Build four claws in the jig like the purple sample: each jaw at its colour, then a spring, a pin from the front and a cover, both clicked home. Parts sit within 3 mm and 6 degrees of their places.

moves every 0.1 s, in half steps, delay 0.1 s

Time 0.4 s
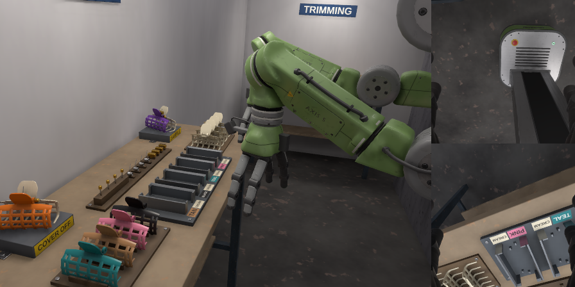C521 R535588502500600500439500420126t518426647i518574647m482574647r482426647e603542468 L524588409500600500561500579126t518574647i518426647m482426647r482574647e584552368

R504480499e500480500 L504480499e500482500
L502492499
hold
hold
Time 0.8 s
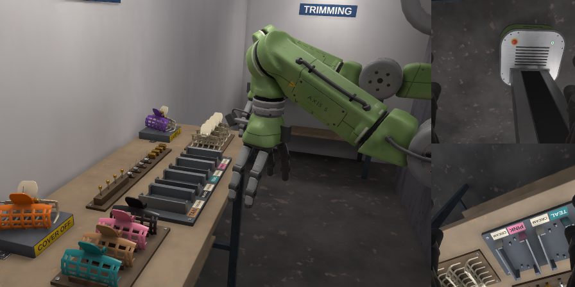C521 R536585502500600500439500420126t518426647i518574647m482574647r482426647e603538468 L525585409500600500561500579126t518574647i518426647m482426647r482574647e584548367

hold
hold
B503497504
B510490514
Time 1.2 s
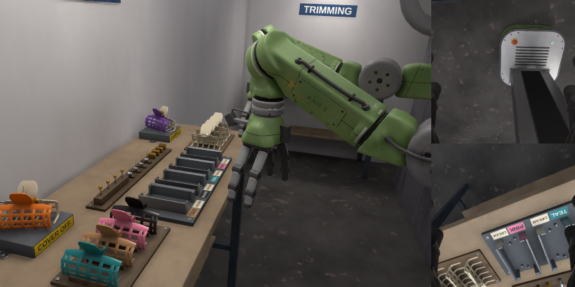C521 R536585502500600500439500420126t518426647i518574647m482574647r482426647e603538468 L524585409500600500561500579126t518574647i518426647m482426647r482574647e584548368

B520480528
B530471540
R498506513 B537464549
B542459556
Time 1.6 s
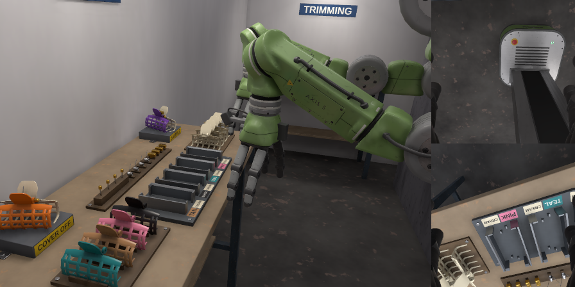C521 R525584505500600501447500415126t518426647i518574647m482574647r482426647e597538477 L523585412500600501553500585126t518574647i518426647m482426647r482574647e585548375

B545457560
B545458559
B542461556
B535467548
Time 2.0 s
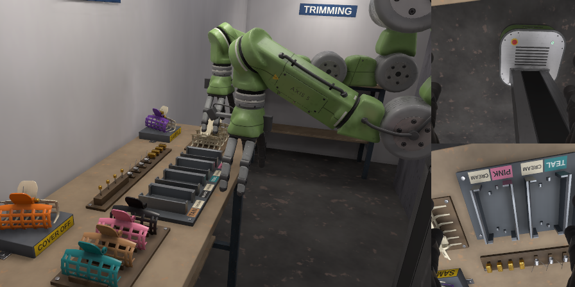C521 R502585515500600500463500407126t518426647i518574647m482574647r482426647e579538497 L516585422500600500537500593126t518574647i518426647m482426647r482574647e585548395

B527474537
B517483524
B507492511
hold
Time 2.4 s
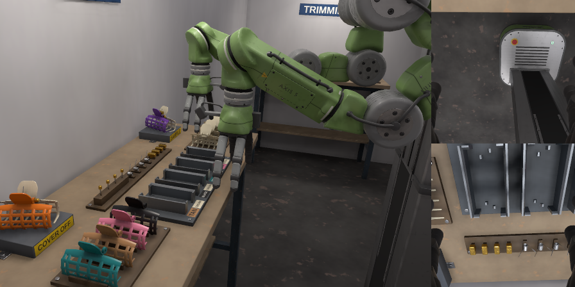C521 R489585517500600500472500404126t518426647i518574647m482574647r482426647e565538508 L512585426501600500528500596126t518574647i518426647m482426647r482574647e584548408

hold
hold
hold
hold
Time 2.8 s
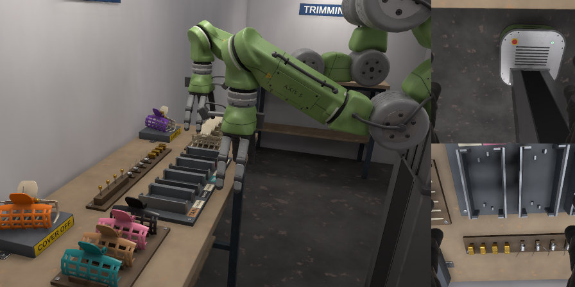C521 R490584515500600500472500404126t518426647i518574647m482574647r482426647e565538509 L513585424500600500528500596126t518574647i518426647m482426647r482574647e584548408

hold
hold
hold
hold
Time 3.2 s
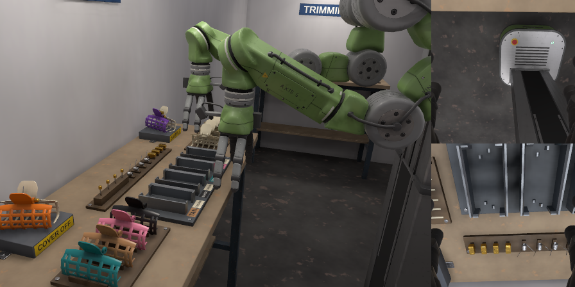C521 R489585516500600500472500404126t518426647i518574647m482574647r482426647e565538509 L512585426500600500528500596126t518574647i518426647m482426647r482574647e583548408

E499501
E485507
E460517
E439527
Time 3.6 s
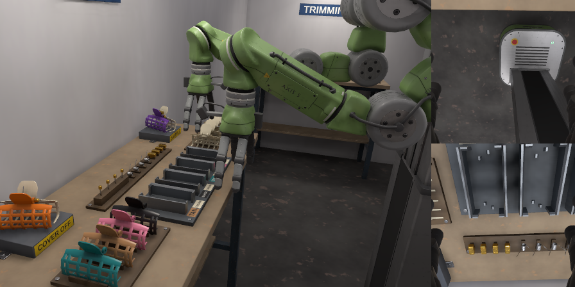C521 R490585516500600500472500404126t518426647i518574647m482574647r482426647e565538509 L513585425500600500528500596126t518574647i518426647m482426647r482574647e583548408

E436528
E454520
hold
hold
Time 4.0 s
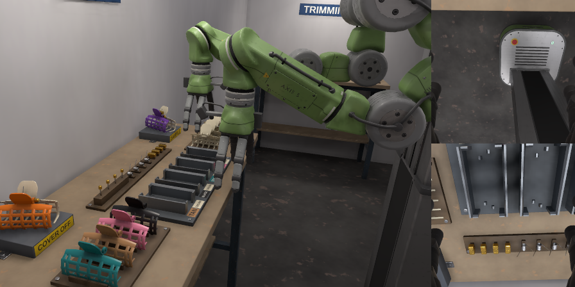C521 R490585516500600500472500404126t518426647i518574647m482574647r482426647e565538509 L513585425500600500528500596126t518574647i518426647m482426647r482574647e583548408

hold
hold
hold
hold
Rt500503500i500498500m500498500r500502500 L490498503500488500500t500497500i500503500m500503500r500497500
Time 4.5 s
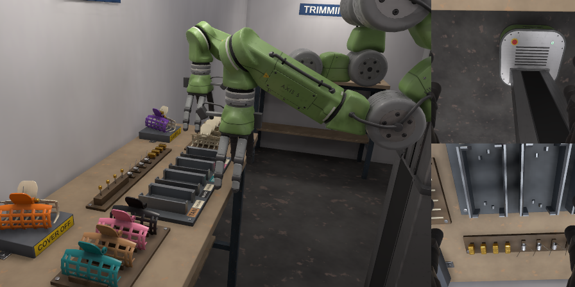C521 R489585516500600500472500404126t518426647i518574647m482574647r482426647e565538509 L513585425500600500528500596126t518574647i518426647m482426647r482574647e583548408

Rt500508500i500492500m500492500r500508500 L479498506501476502500t500492500i500509500m500509500r500491500
Rt500512500i500488500m500488500r500512500 L465498510502464501500t500488500i500512500m500512500r500488500
Rt500510500i500489500m500489500r500511500 L456498513502454501500t500489500i500511500m500511500r500489500
Rt500508500i500489500m500489500r500511500 L449496512502446501500t500492500i500511500m500511500r500489500
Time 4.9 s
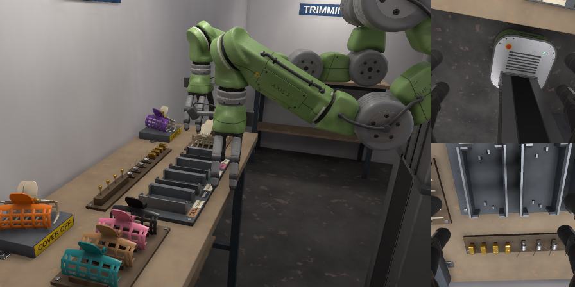C521 R490585516500600500472500404111t518436647i518564647m482564647r482436647e565538509 L507585427500600501508499600111t518564647i518437647m482437647r482563647e578549409

Rt500506500i500489500m500489500r500511500 L448496513502444501500t500494500i500511500m500511500r500489500e448506513
Rt500505500i500489500m500489500r500511500 L448496513503444503500t500495500i500511500m500511500r500489500e449500512
Rt500505500i500489500m500489500r500511500 L448496513503444503500t500494500i500511500m500511500r500489500e451500512
Rt500507500i500489500m500489500r500511500 L448496515503442503500t500493500i500511500m500511500r500489500e451498512
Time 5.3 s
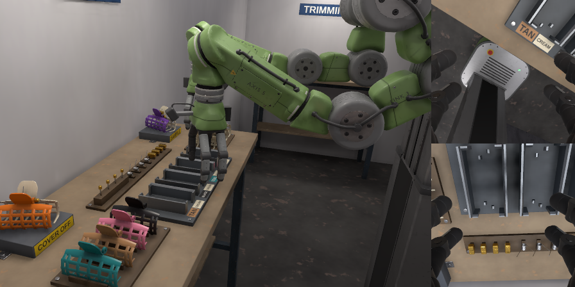C521 R489585516500600500472500404090t518444647i518551647m482551647r482449647e565538509 L495584430499600502467497594090t518555647i518449647m482449647r482551647e567550412

Rt500508500i500496500m500496500r500504500 L448494515503442503500t500492500i500504500m500504500r500496500e453496511
Rt500509500i500496500m500496500r500504500 L448496515501442504500t500492500i500505500m500505500r500495500e453494511
Rt500509500i500497500m500497500r500503500 L448496513501444504500t500491500e453494511
Rt500502500i500492499m500492499r500508499 L448496515503444503500t500498500i500509499m500509499r500491499e453492511
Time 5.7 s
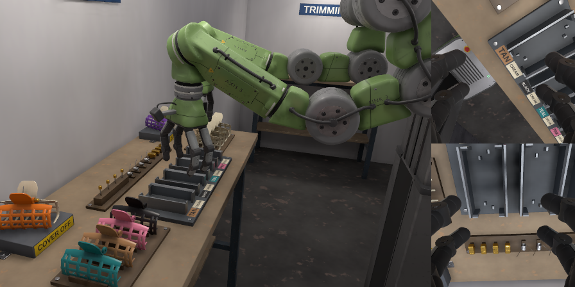C521 R489585516500600500472500404073t518454647i518543647m482543647r482457647e565538509 L483584433496600502431496572073t518546647i518457647m482457647r482543647e557549414

Rt500518497i500467492m500467492r500533492 L448496515503444503500t500481497i500533492m500533492r500467492e453492511
Rt500501500i500499500m500499500r500501500 L452496514503448503500t500498500i500499500m500499500r500501500e460492511
Rt500499500i500508501m500508501r500492501 L460496511503454503500i500491501m500491501r500509501e463496510
Rt500494501 L471496508502466501500t500507501i500483503m500483503r500517503
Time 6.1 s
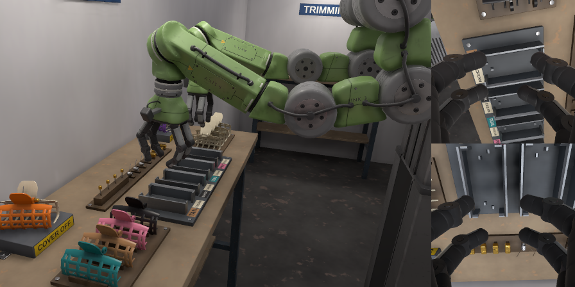C521 R489585516500600500472500404048t518464646i518528645m482528645r482472645e565538509 L472583436494600502408494539048t518536646i518472645m482472645r482528645e547546417

L483496505501478502500
L492496502
hold
hold
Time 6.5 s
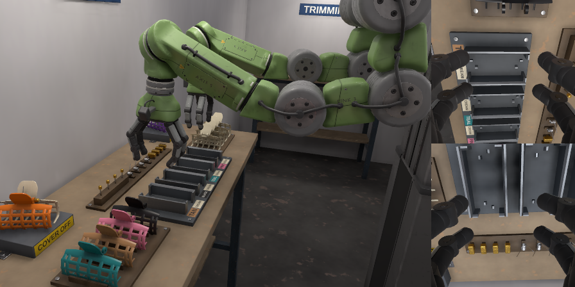C521 R489585516500600500472500404064t518460647i518540647m482540647r482460647e565538509 L468583437493600502404493526064t518540647i518460647m482460647r482540647e543546418

hold
hold
L502498499500498500500
R504498501 L504498501
hold
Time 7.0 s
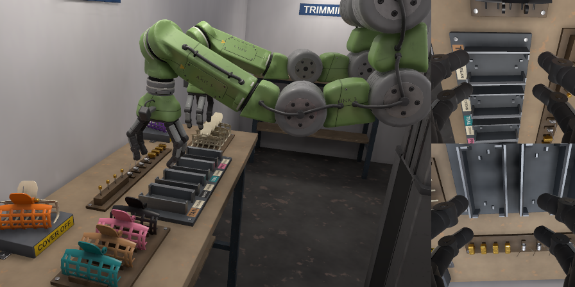C521 R489585516500600500472500404064t518460647i518540647m482540647r482460647e565538509 L468583437493600502404493526064t518540647i518460647m482460647r482540647e543546418

hold
hold
R504502520496500501500t500506500i500494500m500494500r500506500 L498500494501490498500t500494500i500506500m500506500r500494500
R508504541492500502500t500511500i500489500m500489500r500511500 L494502487505476495500t500489500i500511500m500511500r500489500
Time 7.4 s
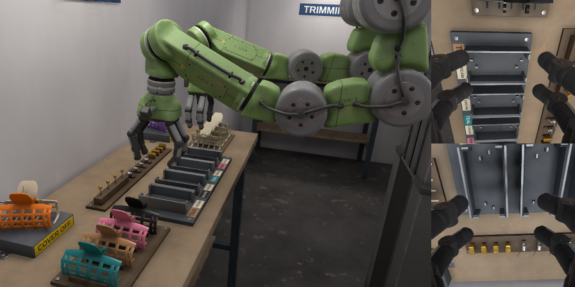C521 R490585516500600500472500404064t518460647i518540647m482540647r482460647e565538509 L468583437493600502404493526064t518540647i518460647m482460647r482540647e543546418

R510506566487500504500t500512500i500488500m500488500r500512500 L490506480506462490500t500488500i500512500m500512500r500488500
R513508584483498505500t500512500i500488500m500488500r500512500 L488508474507454488500t500488500i500512500m500512500r500488500e473486491
R515510596481498505500t500513500i500488500m500488500r500512500e501500525 L488508472509448487500t500487500i500512500m500512500r500488500e476480488
R518512599481500505500t500512500i500488500m500488500r500512500 L487508470509444487500t500488500i500513500m500513500r500487500
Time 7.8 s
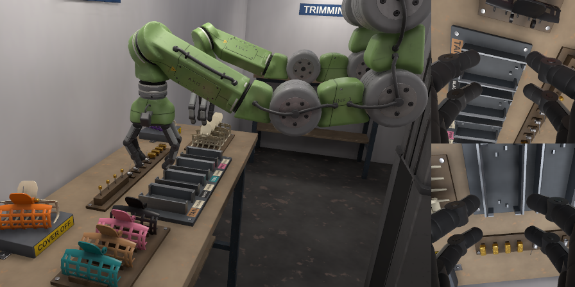C521 R491586528498600491473490404040t518473647i518529647m482529647r482471647e566539515 L466584433499600505400499500040t518527647i518472647m482472647r482528647e539545417

R518512599481500505500t500506498i500491498m500491498r500509498 L487508470508444485500t500488496i500518494m500518494r500482494
R515510598481498507500t500521491i500470487m500470487r500530487 L485506469508444485500t500498500i500502500m500502500r500498500
R514512594481498507500t500501500i500497500m500497500r500503500 L485508469508444485500t500495498i500506498m500506498r500494498
R513518582481500505500t500509497i500487495m500487495r500513495 L487508470508444485500t500482492i500524488m500524488r500476488
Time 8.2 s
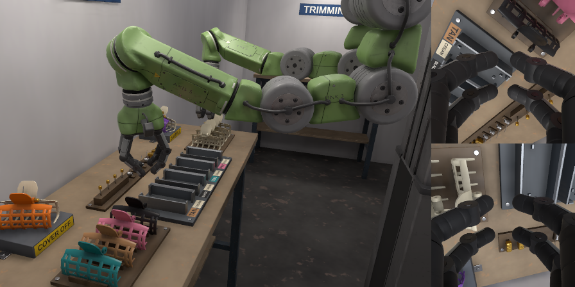C521 R494589549494597476474475407009t518487644i518512644m482512644r482488644e565538526 L463586427507599513409511460010t518514645i518488644m482488644r482512644e533544414

R511526553488500503500t500492504i500510505m500509505r500491505 L487508470509444487500t500501501i500499501m500499501r500501501
R507528525 L487508470509444487500
R504518507 L490508472508444485500
Rm500504501r500496501 L492510473508444485500m500495502r500505502
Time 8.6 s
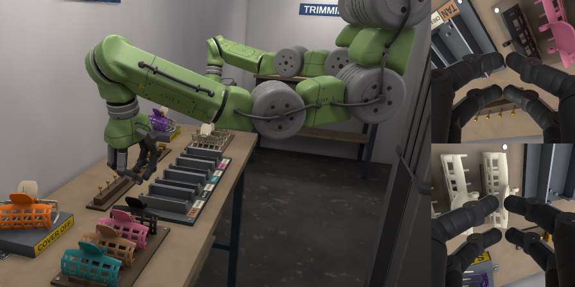C521 R496594562491594466476465410008t518487646i518511645m482512646r482488646e563538535 L460588422510597523435524428006t518512645i518490645m482489645r482511645e529546409

L494510479509446487500i500498501
L495512483507452488500
L494520485504470493500
L495528489
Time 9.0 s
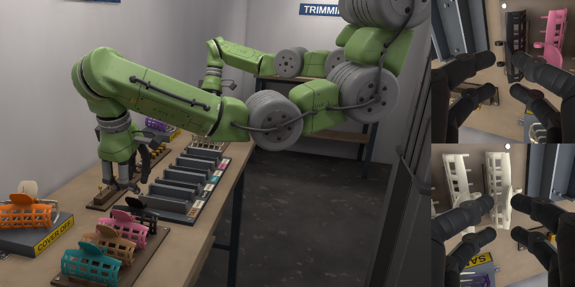C521 R496595562491594467475466409015t518484647i518515646m482515647r482485647e563539535 L458591417510594532471534410015t518515647i518485647m482485647r482515647e527550405

L498520492
hold
L502500499
hold
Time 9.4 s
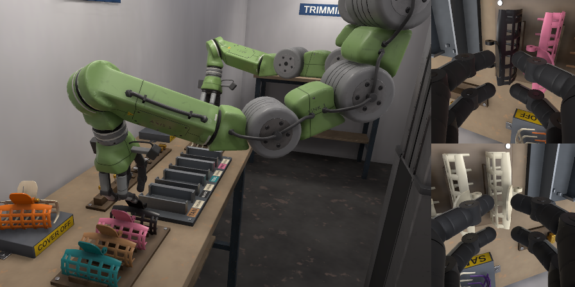C521 R496595562491594467475466409015t518484647i518515646m482516647r482484647e563539535 L456595416509594533476535409015t518515647i518485647m482485647r482515647e526552404

hold
L504508505
L503518512
L504520513
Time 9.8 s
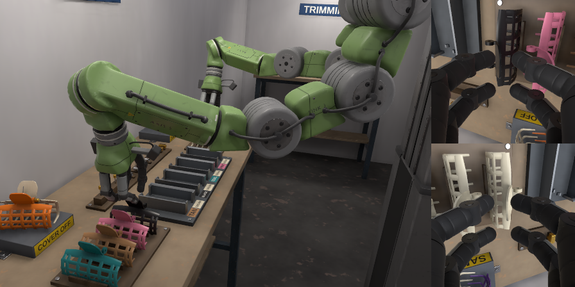C521 R496595562491594467475466409015t518484647i518515646m482516647r482484647e563539535 L456596416509594533475534409015t518515647i518485647m482485647r482515647e526553405

L503518512
L505518509
L505516509
L507516509
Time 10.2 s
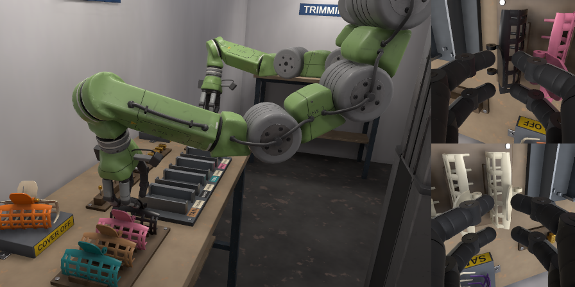C521 R496595562491594467475466409015t518484647i518515646m482516647r482484647e563539535 L457600419509594533475534409015t518515647i518485647m482485647r482515647e527556406

L505516509
L504510505
hold
hold
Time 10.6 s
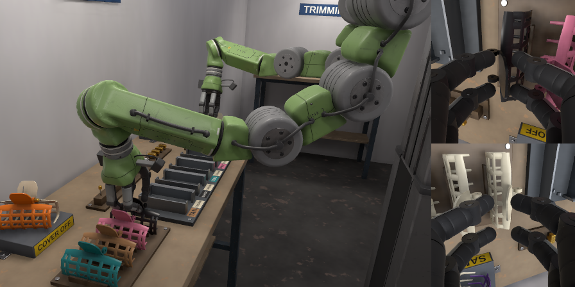C521 R496595562491594467475466409015t518484647i518515646m482516647r482484647e563539535 L457604420509594533475534409015t518515647i518485647m482485647r482515647e528557406

Lt500497500i500503500m500503500r500497500
Lt500495500i500505500m500505500r500495500
Lt500495500i500505500
Lt500495500i500505500m500505500r500495500
Lt500495500i500505500m500505500r500495500
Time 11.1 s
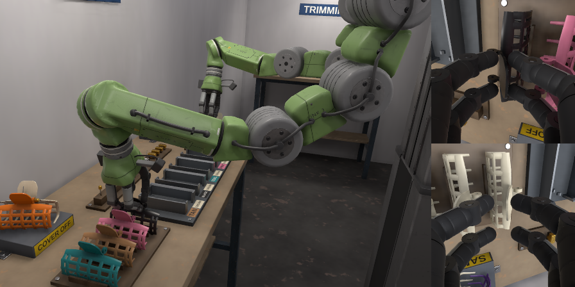C521 R496595562491594467475466409015t518484647i518515646m482516647r482484647e563539535 L457604420509594533475534409007t518511647i518488647m482489647r482512647e528557406

Lt500495500i500505500m500505500r500495500
L502494499t500497500m500503500r500497500
L502476499t500494497i500510495m500509496r500491496
L502452501t500488493i500519489m500518490r500482490
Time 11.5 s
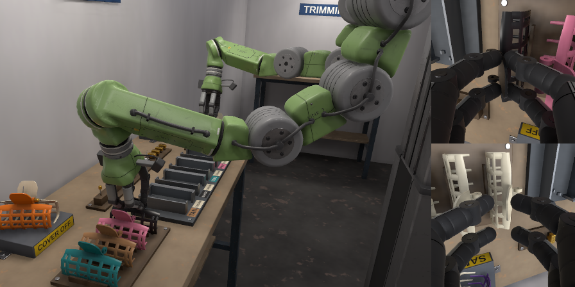C521 R496595562491594467475466409015t518484647i518515646m482516647r482484647e563539535 L457603420509594533475534409000t518507647i518491648m482492647r482508647e528557406

L507426509t500484490i500525485m500524486r500476486
L512414521i500523487r500478487
L522430550m500522487
L533454578t500485492
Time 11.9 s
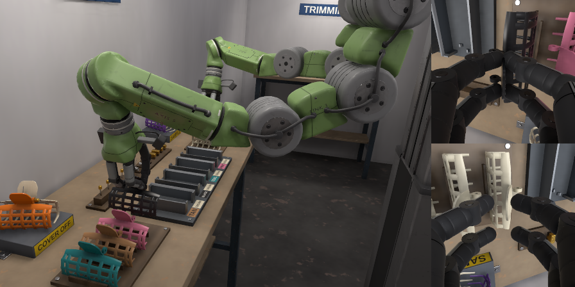C521 R496595562491594467475466409015t518484647i518515646m482516647r482484647e563539535 L458590423508594533475534409000t518506646i518493646m482493646r482506646e528551407

L539478595
L542492598
L542498598
L540500597
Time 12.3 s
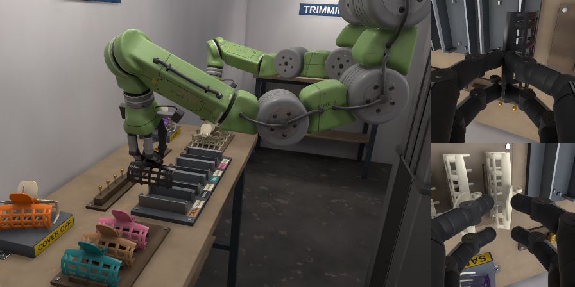C521 R496595562491594467475466409015t518484647i518515646m482516647r482484647e563539535 L466584441508594533475534409000t518506646i518493646m482494646r482506646e533551414

L540498597
L541502594
L535514579
L528530561
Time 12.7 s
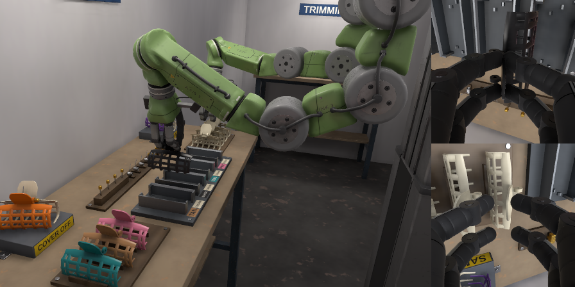C521 R496595562491594467475466409015t518484647i518515646m482516647r482484647e563539535 L474584462509594533475534409000t518506646i518493646m482494646r482506646e537556421

L516540535
L506540513
L502524501
hold
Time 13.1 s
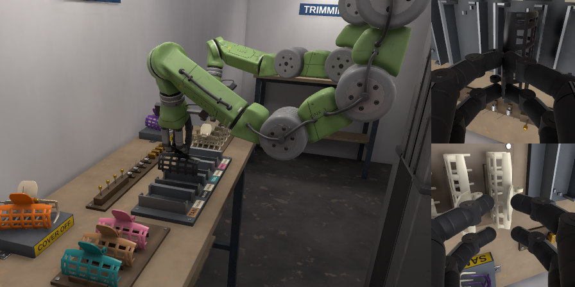C521 R496595562491594467475466409015t518484647i518515646m482516647r482484647e563539535 L478592472509594533475534409000t518506646i518493646m482494646r482506646e539562424

hold
hold
hold
hold
hold
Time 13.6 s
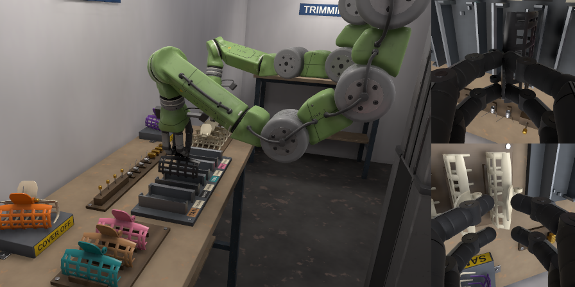C521 R496595562491594467475466409015t518484647i518515646m482516647r482484647e563539535 L478593472509594533475534409000t518506646i518493646m482494646r482506646e539563424

L501498496
hold
hold
hold
R500508492 L501510498
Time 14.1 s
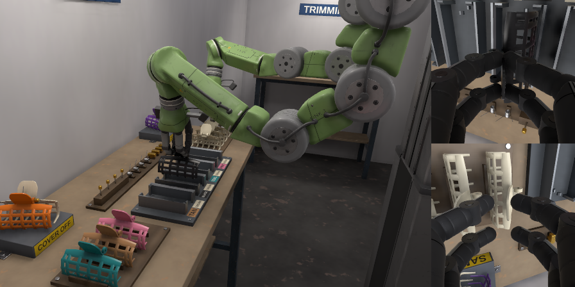C521 R496595562491594467475466409015t518484647i518515646m482516647r482484647e563539535 L478593471509594533475534409000t518506646i518493646m482494646r482506646e539563424

R498518486 L499520498
R498522484 L499522496
R498520486 L501518496500500500500
R498518486 L503514495
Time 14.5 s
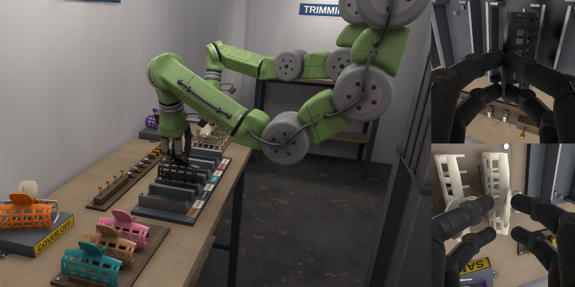C521 R495599559491594467475466409015t518484647i518515646m482516647r482484647e563541534 L478597471509594533475534409000t518506646i518493646m482494646r482506646e540564424

R501516487 L503514497
R501516487 L501514496
R499516488 L501514496
R500510492 L500512494
